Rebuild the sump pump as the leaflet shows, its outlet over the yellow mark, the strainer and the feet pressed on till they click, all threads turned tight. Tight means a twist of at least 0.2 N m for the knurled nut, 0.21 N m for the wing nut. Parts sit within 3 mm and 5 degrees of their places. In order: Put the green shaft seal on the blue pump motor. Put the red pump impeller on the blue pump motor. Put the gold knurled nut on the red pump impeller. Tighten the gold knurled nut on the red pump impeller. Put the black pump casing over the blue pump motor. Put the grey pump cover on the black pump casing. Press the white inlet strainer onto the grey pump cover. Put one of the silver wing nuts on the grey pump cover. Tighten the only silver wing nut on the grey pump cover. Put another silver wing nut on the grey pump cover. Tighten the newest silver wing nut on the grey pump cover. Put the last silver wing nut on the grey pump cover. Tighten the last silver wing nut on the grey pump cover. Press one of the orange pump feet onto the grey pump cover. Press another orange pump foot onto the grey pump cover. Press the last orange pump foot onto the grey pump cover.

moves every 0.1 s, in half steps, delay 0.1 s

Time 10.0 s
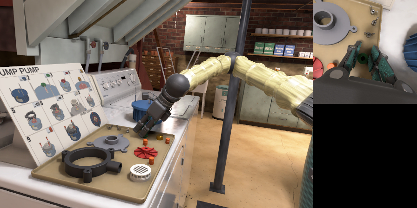C514 R490577454449583521537500593031e596509532

R501500497
R501484497
R499468498
R499460498
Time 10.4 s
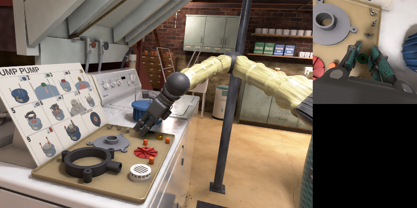C514 R490573454449583521537500593031e597508532

R499466498
R500482500
R500494500
hold
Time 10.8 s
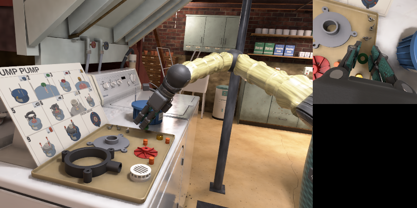C514 R490568454449583521537500593031e598507532

hold
R501478508
R503452520
R504428535500502500500
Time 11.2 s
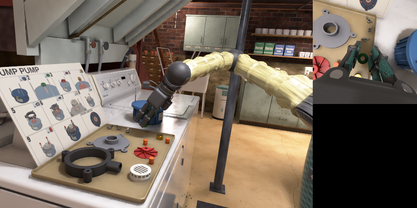C514 R490565455449583521537499593031e599506533

R503414545500504500500
R502410554500504500500
R503414563502504499500e539508510
R504428577502506499500
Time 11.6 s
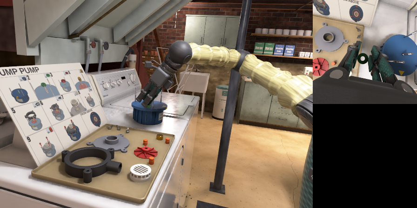C514 R491546466449583521539500592031e608506535

R506446591500508500500
R506466602501508502500
R507484606503508501500
R506496608503508501500
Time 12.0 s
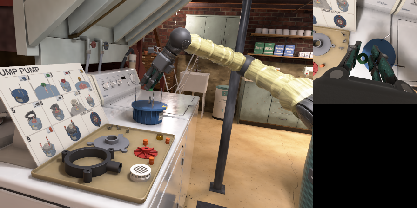C514 R492535487450583524543500590031e618512538

R506502602503508501500
R505518575500506500500
R503532544
R500532517
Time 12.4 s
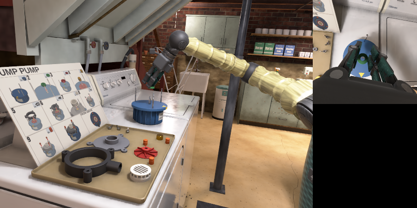C514 R493537507451583526547501588028e626521540

R501524502
R501516496
R501510497503502501490
hold
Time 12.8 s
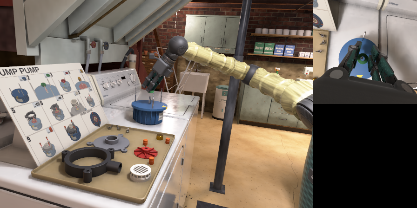C514 R493542508451583527548500588028e628524540

R499502498500500500500
hold
hold
hold
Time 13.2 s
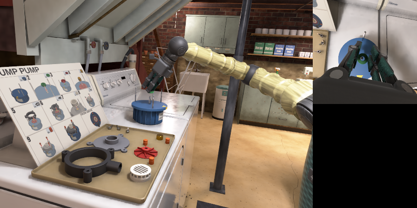C514 R493542508451583527548500588028e628524540

R500512500
R500524500
R499530498
R499528498
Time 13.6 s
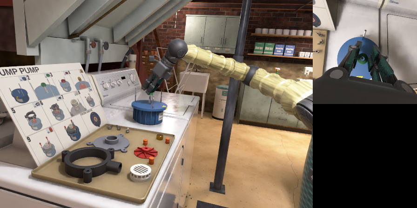C514 R493545508451583527548500588028e629525540

R499522498
R499518498
R499512498
R499510498
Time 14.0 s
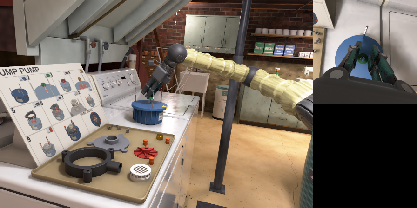C514 R493550508451583527548500588028e629526540

R501508497
R501508497
hold
hold
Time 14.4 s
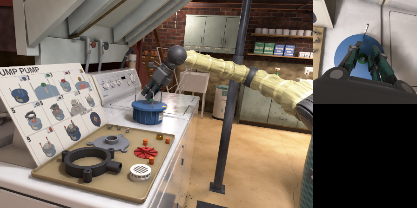C514 R493551508451583527548500588028e629526540

hold
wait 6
R502510499
R502520499
R500518500
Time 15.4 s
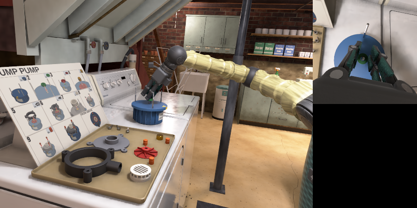C514 R493553508451583527548500588028e630527540

R498512501
R499506498
R501506496
R501504497
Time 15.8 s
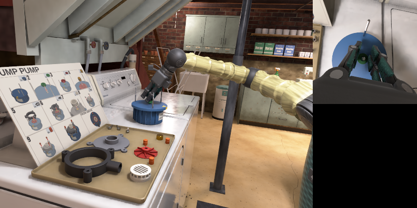C514 R493555508451583527548500588028e630527540

R504502499
R502502499
hold
R500504500
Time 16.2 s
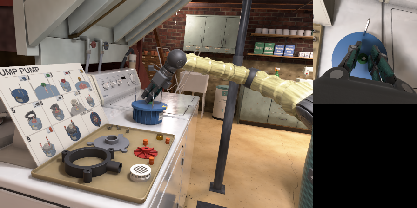C514 R493555508451583527548500588028e630528540

R501506497
R501504497
hold
hold
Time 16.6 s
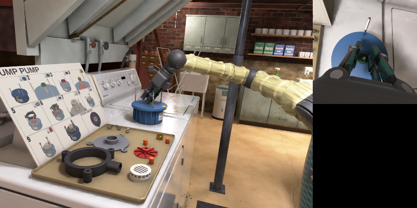C514 R493556508451583527548500588028e630528540

R501504497
R501508497
R501508497
R501508497499500498518
hold
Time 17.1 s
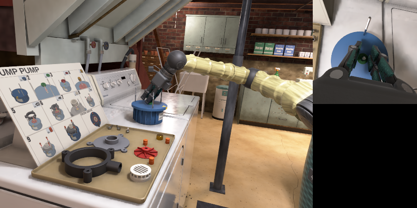C514 R493556508450582527548500588028e630528540

R500502500
hold
R499498498
R499478498
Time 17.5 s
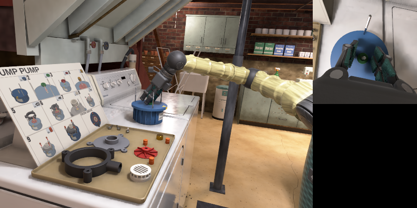C514 R493557508451583527548500588046e630528540

R499454498
R499436498
R501430496
R500430481500496500500
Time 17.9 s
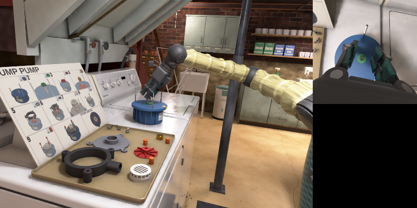C514 R493548508451583527548500588047e629526540

R499440460500494500497
R500462426499488498500
R500486396499484498500
R500504384499482498500
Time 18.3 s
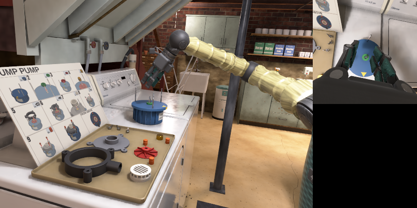C514 R493535499450583524543500590044e625519539

R500514384499480498500e458464489
R498524386499480498500e456470490
R499534388499482498500
R500540390497482499500
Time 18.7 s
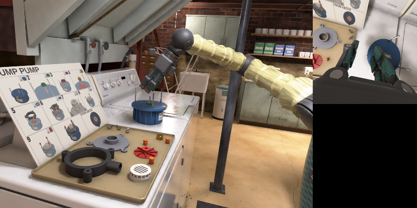C514 R493537474448584517530499595043e616511537

R500544390497482499500
R502548389498480501500
R500548392498480501500
R500548392498482501500
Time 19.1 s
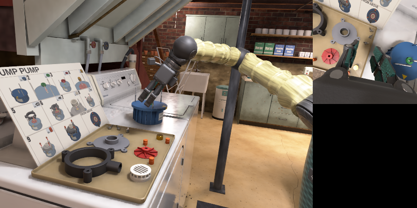C514 R493546450447584510517499598043e605503533

R500546392498482501500e428472470
R500548392499480503500
R500550398499482503500
R500554428498488501500
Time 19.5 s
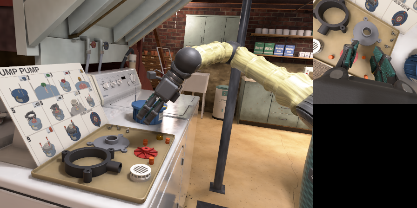C514 R493557424445584502502499600043e585495524

R499554462498492501500
R502544487
R502530495
R501518497
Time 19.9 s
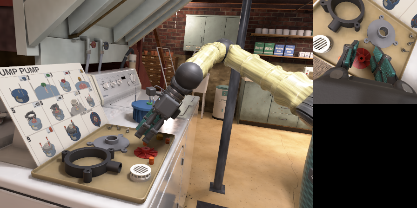C514 R493566417445583499498500600043e580496522

R499510498
R500506500
hold
hold
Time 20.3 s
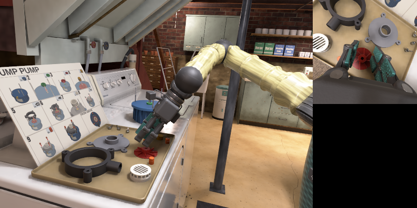C514 R493569417445583498497500600043e579497522

hold
hold
R500504500500512500500
R501508502502524499500
R500514500502528499500
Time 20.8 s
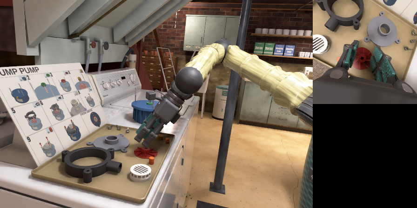C514 R493569417445583502504500600043e578496522

R503518501500526500500
R503524501500516500500e479504488
R500528500
R500522500
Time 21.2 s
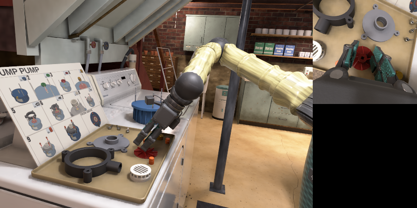C514 R493573417446584510519500598043e572495518

R500510500
hold
hold
R499502498500500500475
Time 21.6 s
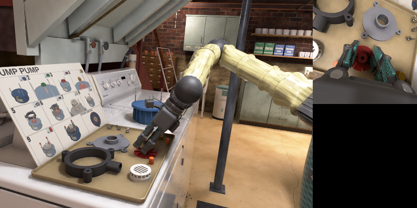C514 R493575417446584510518500598043e571496518

hold
hold
R500504500
R500500500
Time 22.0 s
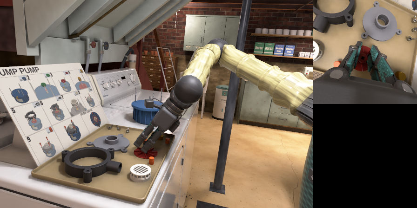C514 R493575417446583510518500598026e571496518

R500486500
R500470500
R501462497
R501464497
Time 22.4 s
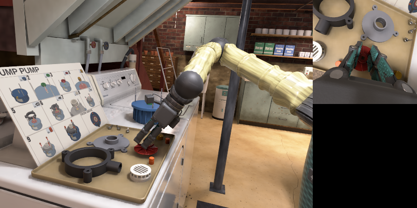C514 R493570417446583510518500598026e573495518

R499480498
hold
hold
hold
hold
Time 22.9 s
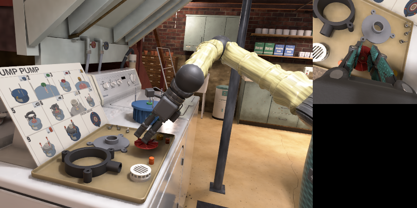C514 R493567417446584510518500598026e574492518

hold
R500502500
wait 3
R500484513
R500466532
R503454558500502500500
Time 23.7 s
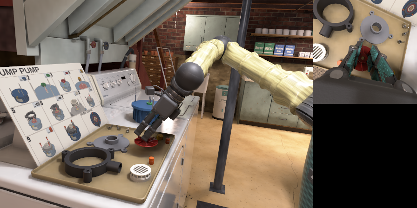C514 R493564419446584510518500598026e576492519

R502446578
R501444587e585528542
R499444589502502499500e579532538
R499444587e573530532
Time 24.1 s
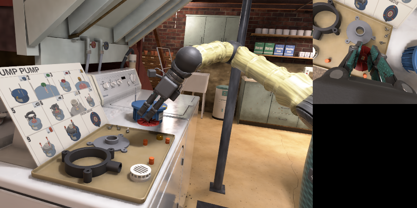C514 R494552437446584510519500598026e592496527

R501442587
R501444589503504501500
R500450591
R500460596
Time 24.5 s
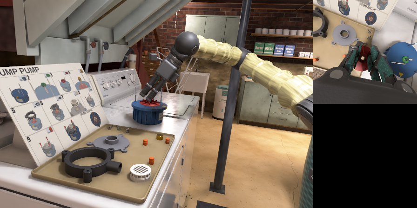C514 R494538459446583512521500598026e611506535

R499468600500502500500
R500478602
R500488602
R500494604503504501500
